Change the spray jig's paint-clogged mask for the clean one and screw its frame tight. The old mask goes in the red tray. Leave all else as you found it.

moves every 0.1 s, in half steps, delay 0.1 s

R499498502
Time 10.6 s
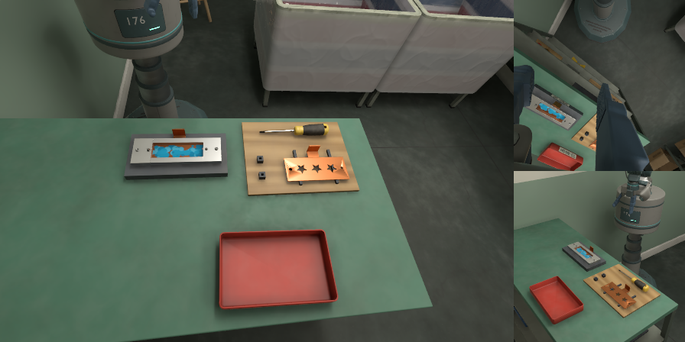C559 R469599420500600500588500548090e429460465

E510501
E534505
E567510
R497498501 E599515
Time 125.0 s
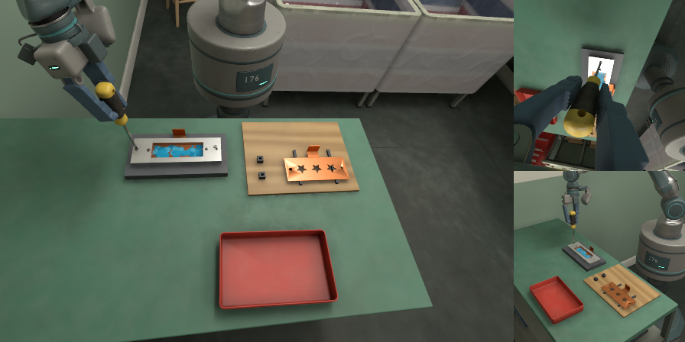C559 R439610347526596496496505600029e468504421

R501502504498470501500
hold
hold
hold
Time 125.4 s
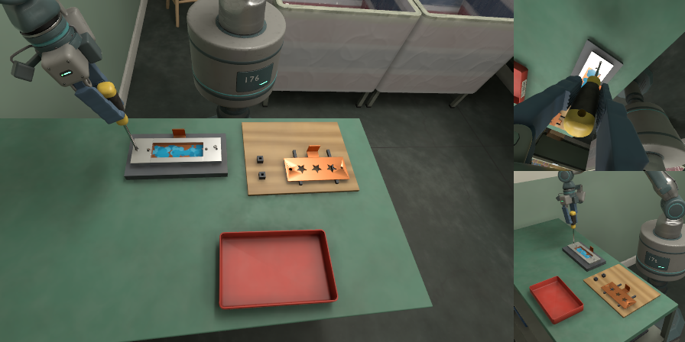C559 R439610347526597503464507593029e467506418

hold
hold
hold
hold
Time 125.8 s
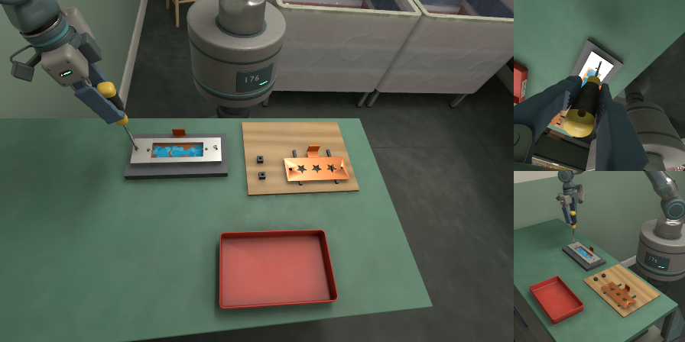C559 R439610347526597503464507593029e467506418

hold
hold
hold
hold
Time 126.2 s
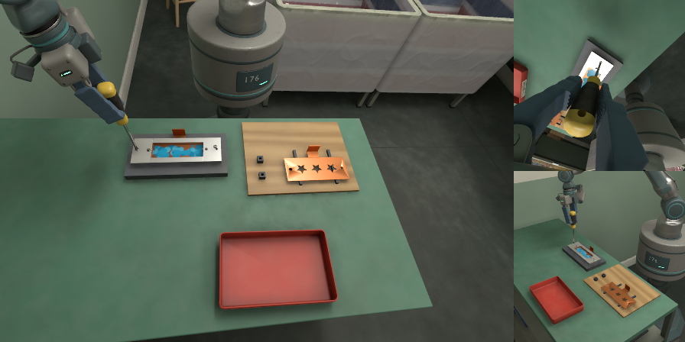C559 R439610347526597503464507593029e467506418

hold
hold
hold
R501494503
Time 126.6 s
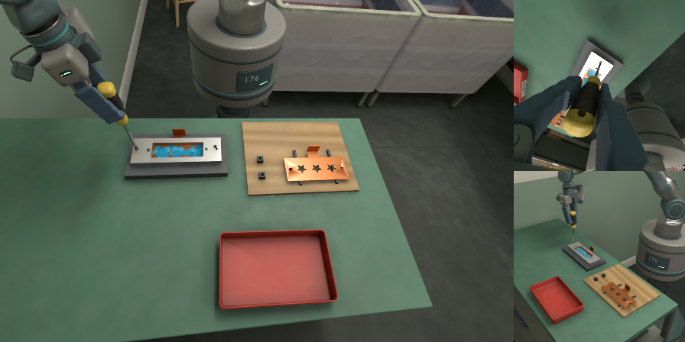C559 R439610347526597503464507593029e467506418

R503488503500508500500
R511486509500550500500
R519492512499592502500
R521494509500612502500
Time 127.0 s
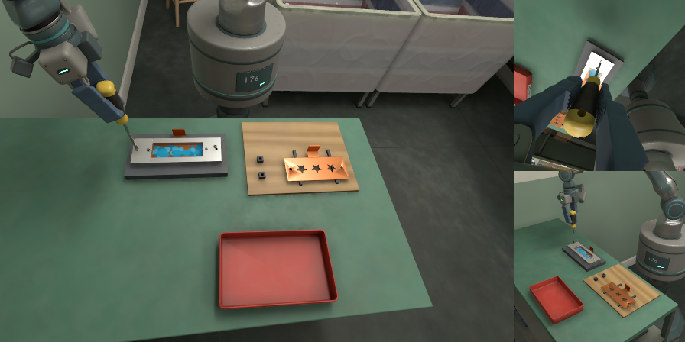C559 R440609347526596500479506598029e468504420

R520496500500616500500
R517496493500616500500
R513496490500614500500
R509496488500606500500
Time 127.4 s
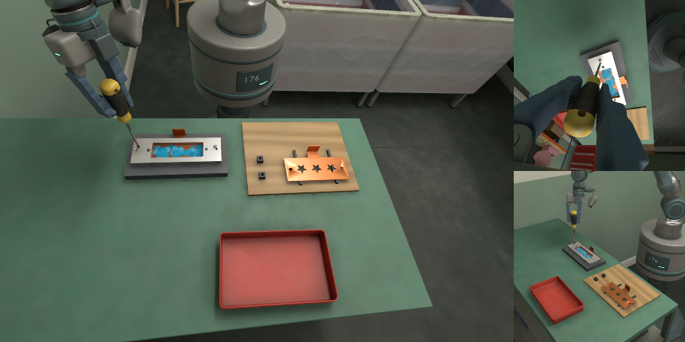C559 R443609347516597480560506580029e475497429

R506498490500598500500
R504496489500594500500
R502496488499592502500
R500496488500590502500
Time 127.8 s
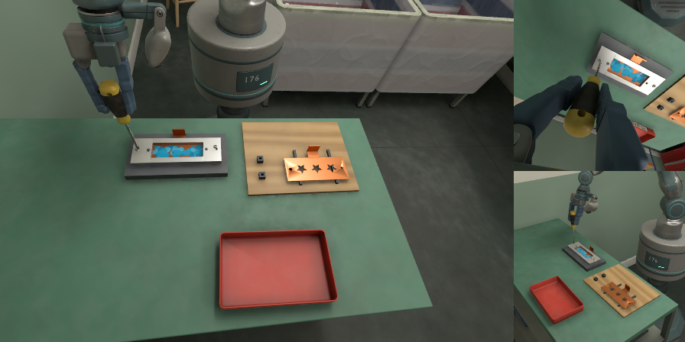C559 R445609344498597474598506516029e481494432

R498498490500590500500
R494496491500590500500
R491496492500594500500
R489496492498602501500
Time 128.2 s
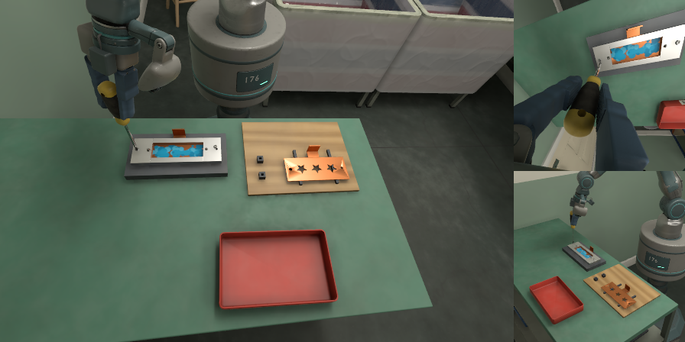C559 R444609341482597482587507451029e484495428

R487498493500610503500
R485496496500614503500
R484496501499616502500
R482496505499618502500
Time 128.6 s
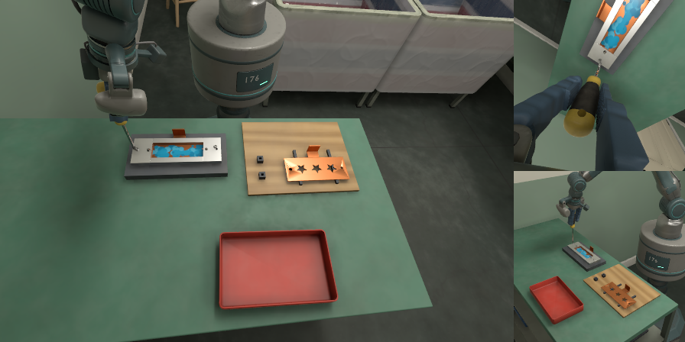C559 R442609339474597500525507403029e484501418

R484498509500618502500
R486498513498616502500
R491498515498616501500
R496496515500616500500
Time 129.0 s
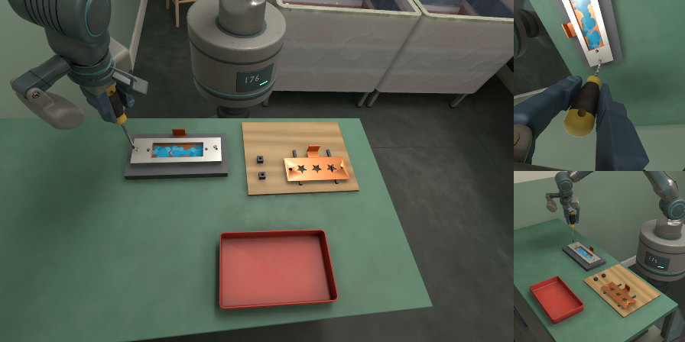C559 R438609340483596520441507419029e478508409

R499498513501602501500
R502500508502558501500
R502502505500518500500
R501504502
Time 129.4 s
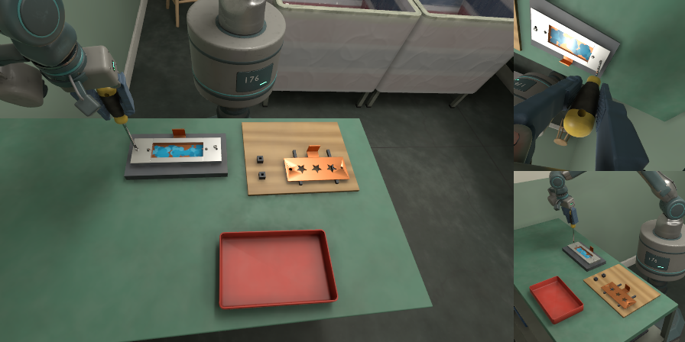C559 R437609342500596527403507476029e472513407

R501506502
hold
hold
hold
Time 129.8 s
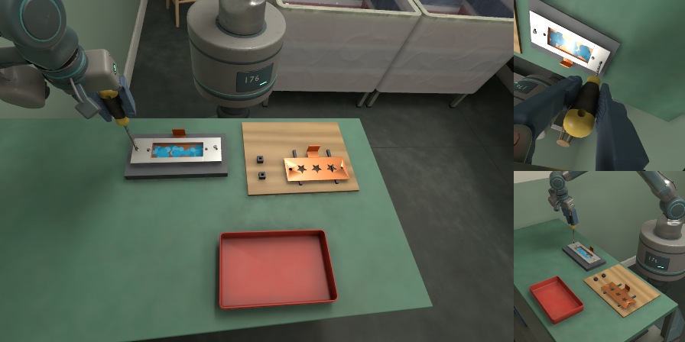C559 R437610342500596527403507476029e472513406

hold
hold
hold
hold
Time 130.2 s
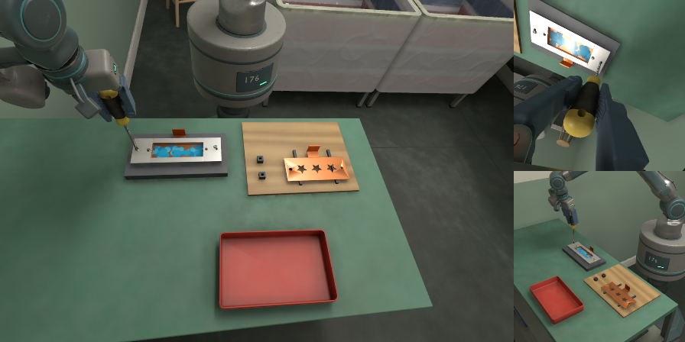C559 R437610342500596527403507476029e472513406

hold
hold
hold
hold
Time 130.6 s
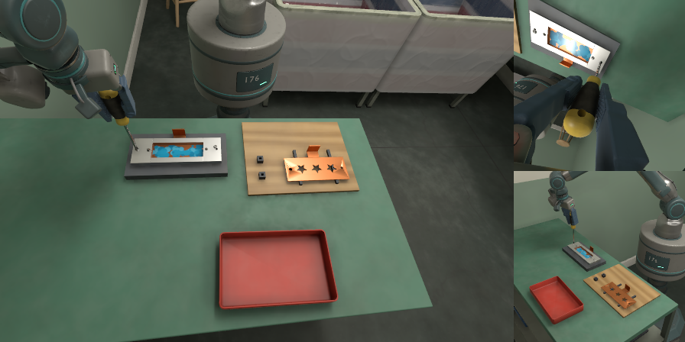C559 R437610342500596527403507476029e472513406

hold
hold
hold
R507502496498452499500
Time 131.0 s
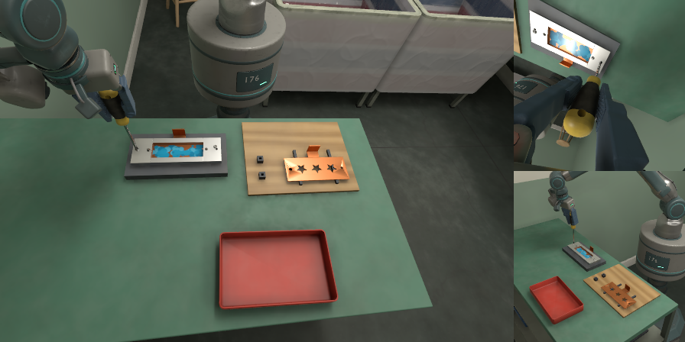C559 R437610342500596527403507476029e472513406

R513502491498402499500
R519504491498384499500
R516504494500382497500
R516504499500382497500
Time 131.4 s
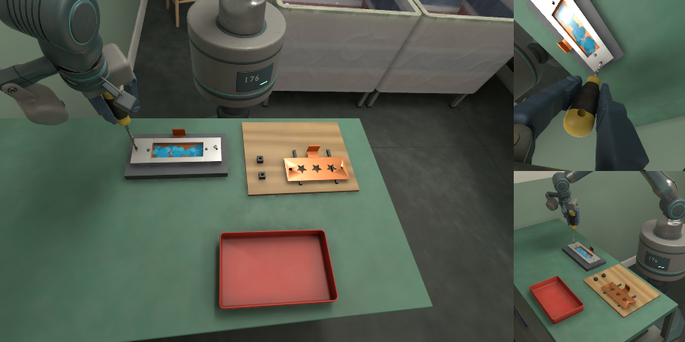C559 R439610341485596522431506428029e478510408

R514504504500382496500
R513504507499382496500
R513504509500384496500
R510504512501388496500
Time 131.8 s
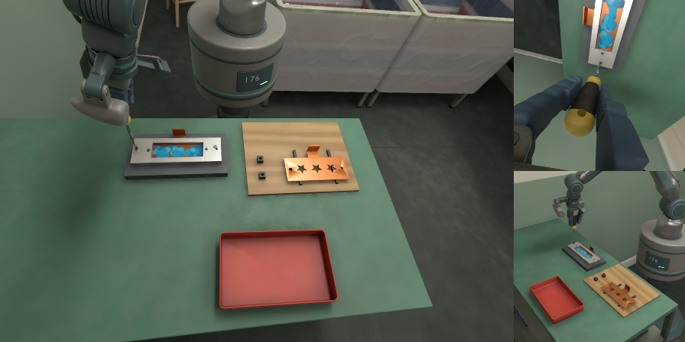C559 R442610340473596503513506401029e484501418

R510504514501392498500
R506504516501398498500
R505504515501404499500
R502504513502410499500
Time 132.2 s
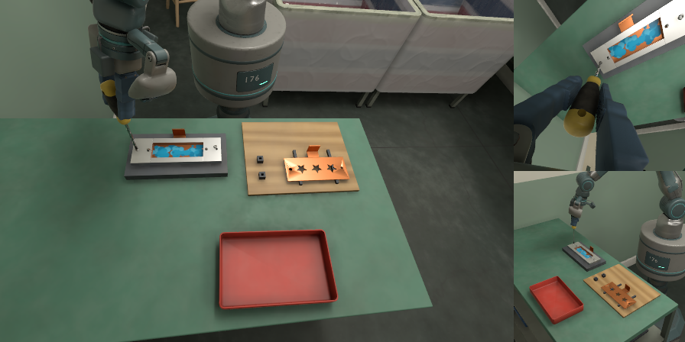C559 R444610343480596482580506441029e484495428

R500504513502412499500
R498504513502412499500
R495504513502412500500
R493504512500410502500
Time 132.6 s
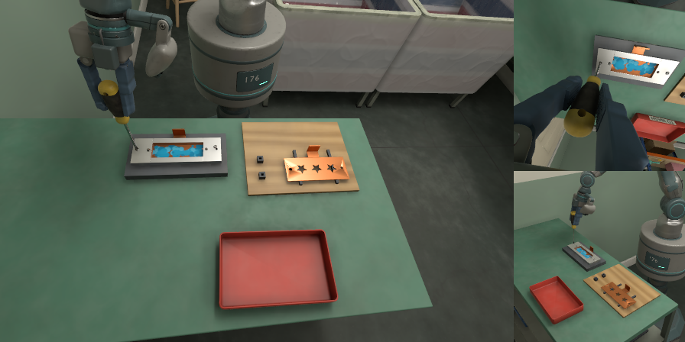C559 R444610345495596474600506504029e481494432

R493504513500404502500
R489504511500396500500
R487504509500388500500
R486504503499384501500
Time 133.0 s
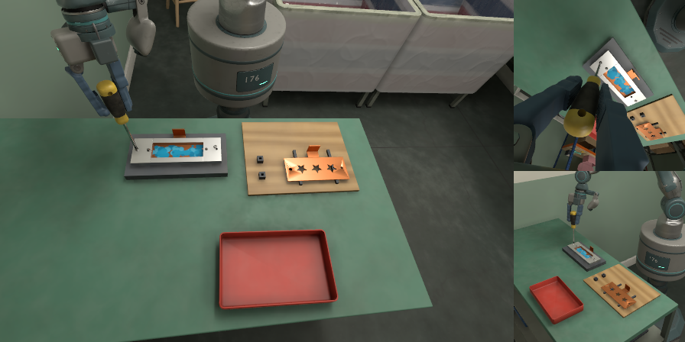C559 R442610347514596477573506568029e475497430

R487504502498382501500
R489502500499382503500
R492502501498390502500
R498502502498432502500
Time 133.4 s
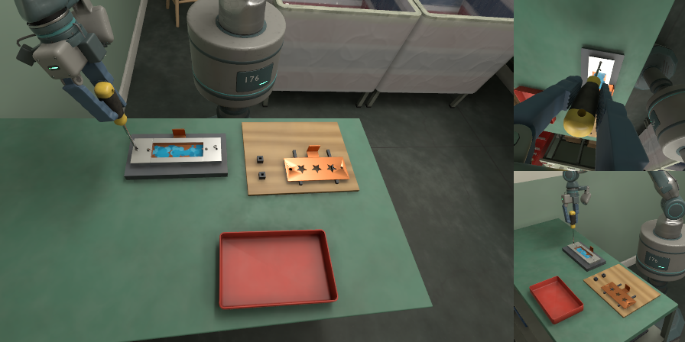C559 R439610347527596496494506600029e467504421

R501502504498476499500
hold
R502502505500498500500
hold
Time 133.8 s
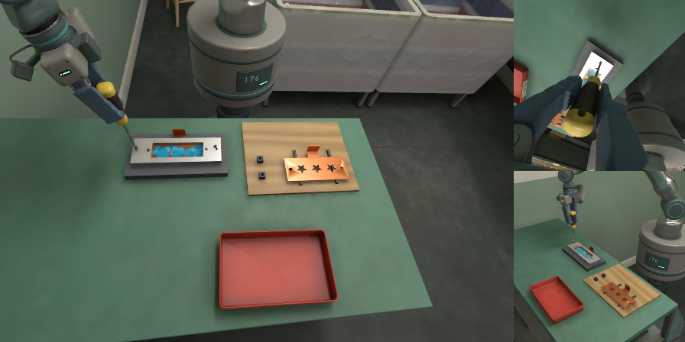C559 R438610347526596503465507593029e467506418

hold
hold
hold
hold
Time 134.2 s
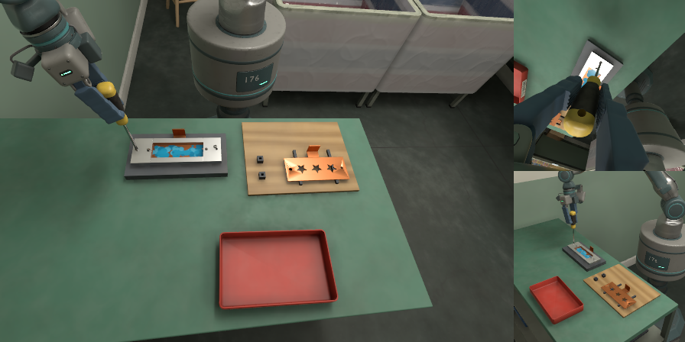C559 R438610347526597503464507593029e467506418

hold
hold
hold
hold
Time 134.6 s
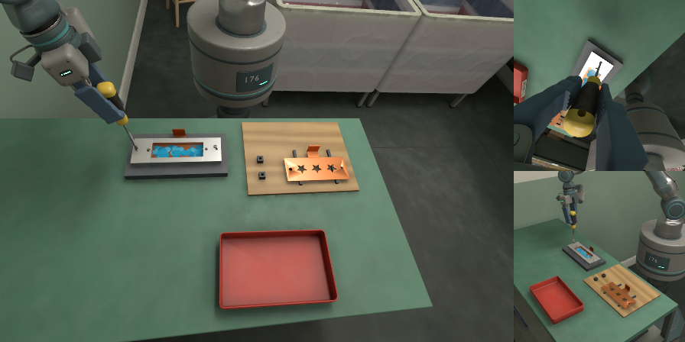C559 R438610347526597503464507593029e467506418

hold
hold
hold
hold
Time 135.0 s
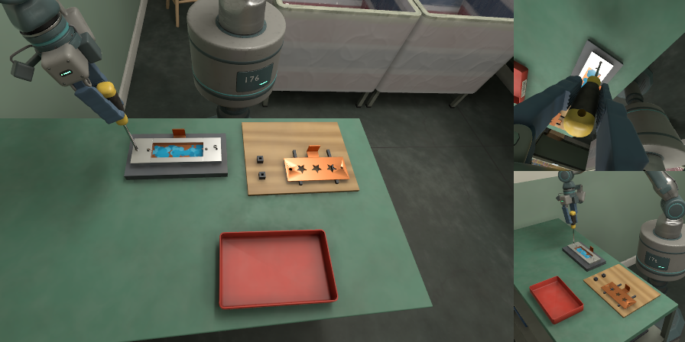C559 R438610347526597503464507593029e467506418

hold
hold
hold
hold
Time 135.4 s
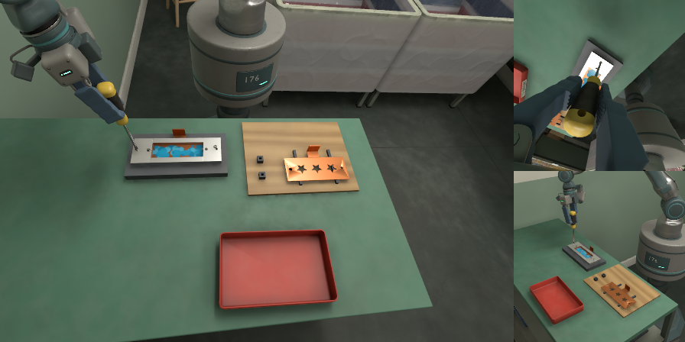C559 R438610347526597503464507593029e467506418

hold
hold
hold
hold
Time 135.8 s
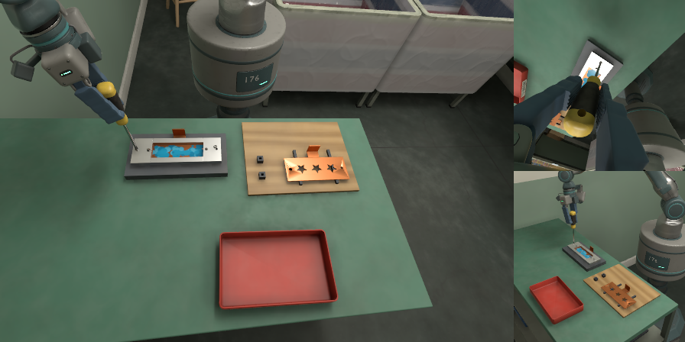C559 R438610347526597503464507593029e467506418

hold
hold
hold
hold
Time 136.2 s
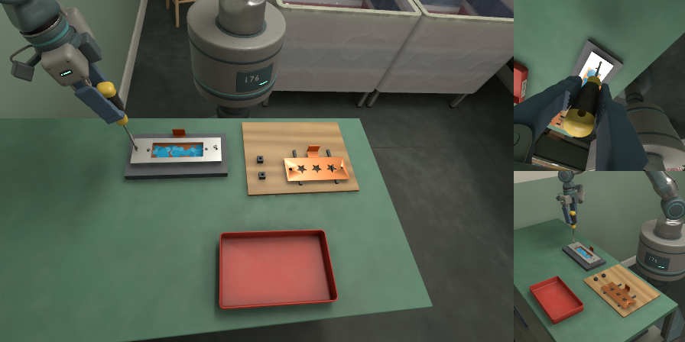C559 R438610347526597503464507593029e467506418

hold
hold
hold
hold
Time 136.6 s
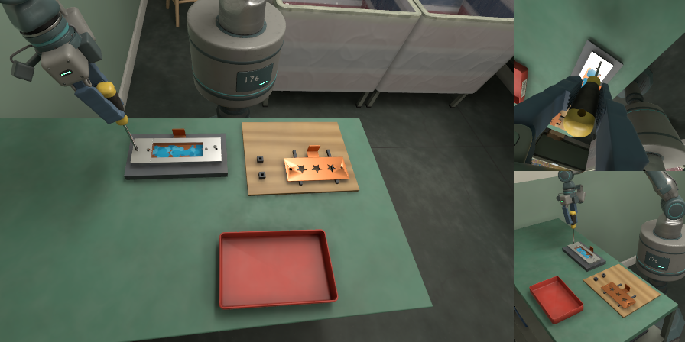C559 R438610347526597503464507593029e467506418

hold
hold
hold
hold
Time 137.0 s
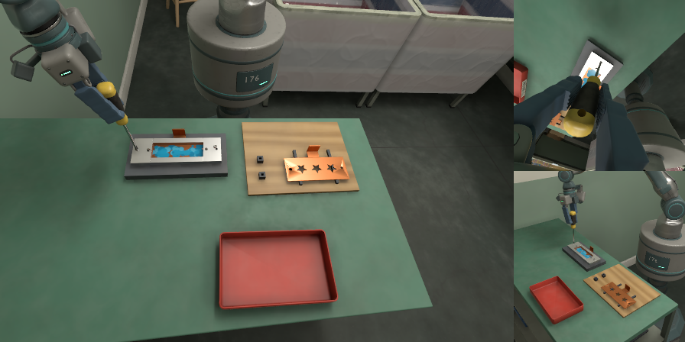C559 R438610347526597503464507593029e467506418

hold
hold
hold
hold
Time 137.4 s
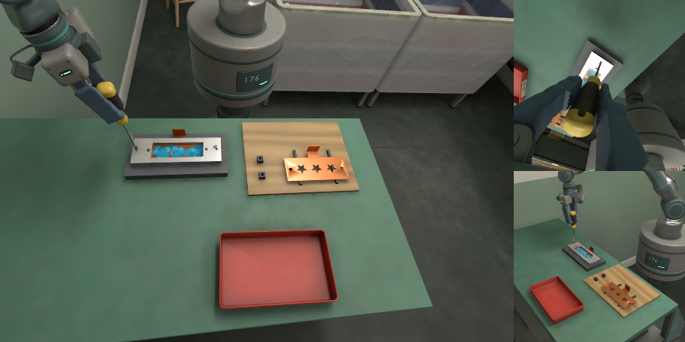C559 R438610347526597503464507593029e467506418

hold
hold
hold
R501498503
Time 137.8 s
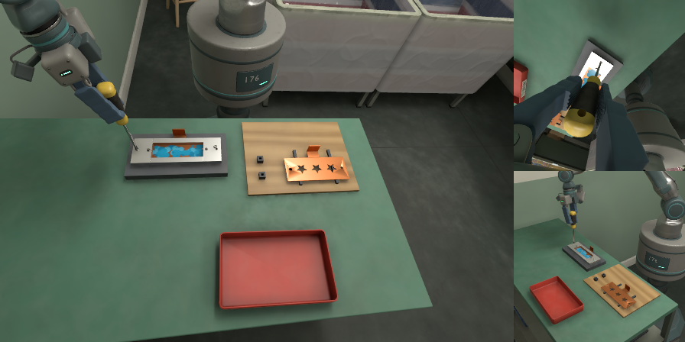C559 R438610347526597503464507593029e467506418

R501486503
R507470505500502500500
R527464513500506500500
R554470521500510500500
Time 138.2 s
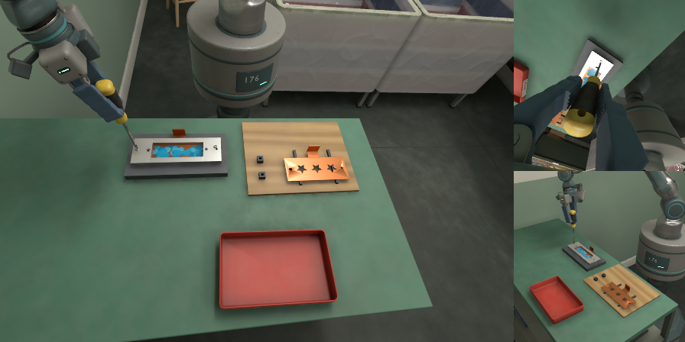C559 R439608347526597503464506593029e467505419

R583476529499514504500
R604482535497516509500
R626488540495514523500
R638496542493510538500
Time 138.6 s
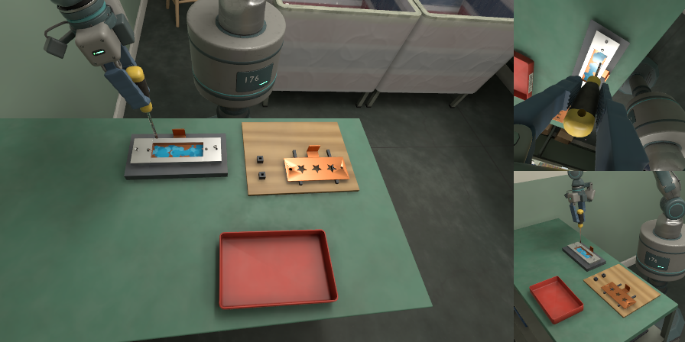C559 R455603352523597500473506596029e479496428

R640506542492506547500
R635514538490504551500
R629522536490504551500
R627526535490504551500
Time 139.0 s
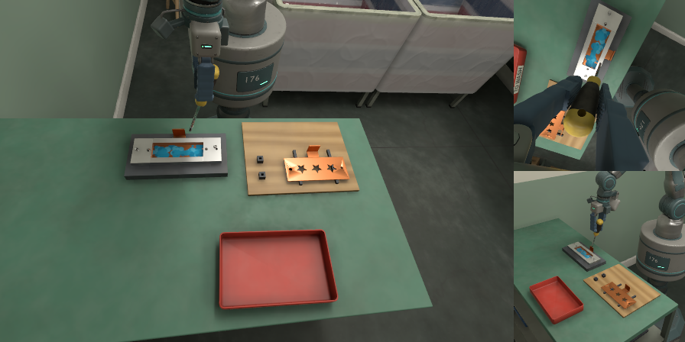C559 R485605361488599493477504597029e499488444

R626534532491502551500
R622538530489502551500
R616544529489504553500
R613548528491504553500
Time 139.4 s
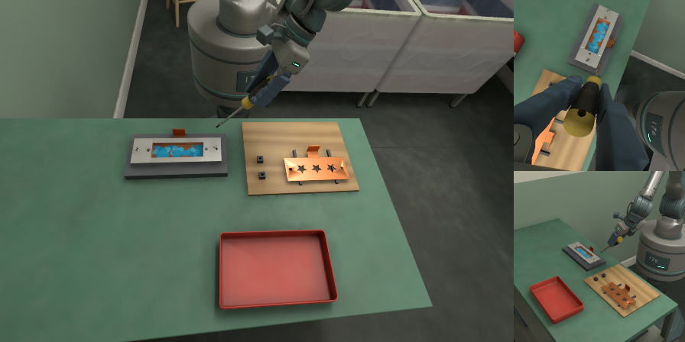C559 R513612368451586486478503597029e516491438

R609552528491504553500
R603556527491504553500
R595560527492504551500
R583562524492504549500
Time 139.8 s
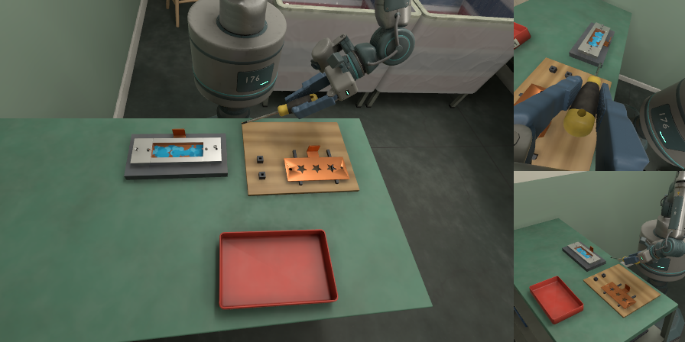C559 R537624373420558483480501598029e549510424

R558566517493502537500
R533570510496502524500
R509560504
R500546500
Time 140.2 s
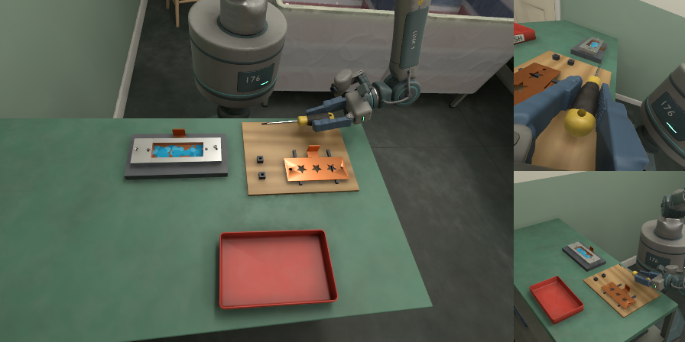C559 R551639377407532482481501598029e572537418

R496530499500500498500
R498520502
R498508502
R498500502500500500523
